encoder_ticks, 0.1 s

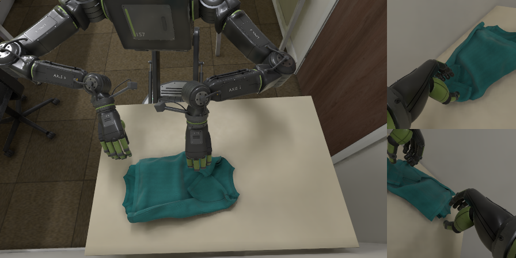R joints 86 41 -95 121 28 -61 77, 514 -50 104, 34 14 -93, 87 34 37, 43, tips 14 17 124, 21 76 125, 4 76 125, -13 76 122, -28 78 109. L joints 74 44 -69 110 49 -87 63, 528 177 100, 0 1 -100, -100 -6 0, 44, tips 14 -17 124, 21 -76 125, 4 -77 125, -13 -77 122, -27 -79 109. Torso joints 282. Base. Camera 759 220 780, -43 -7 -90, -7 100 -4
3032,2514,971,3423,2363,1358,2924,43,14,17,124,21,76,125,4,76,125,-13,76,122,-28,78,109,2893,2554,1265,3299,2607,1058,2764,44,14,-17,124,21,-76,125,4,-77,125,-13,-77,122,-27,-79,109,282,0,0,2048

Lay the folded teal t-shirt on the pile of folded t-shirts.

2963,2527,955,3444,2175,1398,2986,45,15,17,124,21,76,125,4,77,125,-13,77,122,-28,79,109,2876,2542,1253,3312,2574,1035,2821,45,15,-17,124,21,-77,125,4,-77,125,-13,-78,122,-27,-80,109,283,0,0,2048
